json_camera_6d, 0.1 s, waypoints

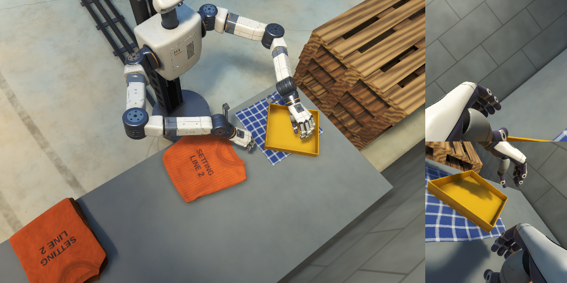R 140 -2 1221, 5 34 94, 99 10 -9, 33, tips 15 23 124, 21 71 126, 4 71 125, -12 70 121, -28 73 109. L 395 -37 1177, 22 81 55, -34 -46 82, 32, tips 15 -23 124, 21 -71 125, 4 -71 125, -12 -71 122, -28 -73 109. Base. Camera 2006, 2 -40 -91
{"right": {"position": [0.140, -0.002, 1.221], "rotation": [0.130, -0.934, 0.334, 0.990, 0.105, -0.092], "gripper": 0.033, "thumb": [0.015, 0.023, 0.124], "index": [0.021, 0.071, 0.126], "middle": [0.004, 0.071, 0.125], "ring": [-0.012, 0.070, 0.121], "little": [-0.028, 0.073, 0.109]}, "left": {"position": [0.395, -0.037, 1.177], "rotation": [-0.913, 0.367, -0.177, -0.343, -0.461, 0.819], "gripper": 0.032, "thumb": [0.015, -0.023, 0.124], "index": [0.021, -0.071, 0.125], "middle": [0.004, -0.071, 0.125], "ring": [-0.012, -0.071, 0.122], "little": [-0.028, -0.073, 0.109]}, "base": [0.000, 0.000, 0.000]}

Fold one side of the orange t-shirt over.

{"right": {"position": [0.140, 0.011, 1.215], "rotation": [0.292, -0.896, 0.335, 0.955, 0.258, -0.145], "gripper": 0.034, "thumb": [0.015, 0.022, 0.124], "index": [0.021, 0.071, 0.126], "middle": [0.004, 0.071, 0.125], "ring": [-0.012, 0.071, 0.121], "little": [-0.027, 0.073, 0.109]}, "left": {"position": [0.396, -0.037, 1.177], "rotation": [-0.909, 0.375, -0.181, -0.351, -0.457, 0.817], "gripper": 0.032, "thumb": [0.015, -0.023, 0.124], "index": [0.021, -0.071, 0.125], "middle": [0.004, -0.071, 0.125], "ring": [-0.012, -0.071, 0.121], "little": [-0.027, -0.072, 0.109]}, "base": [0.000, 0.000, 0.000]}
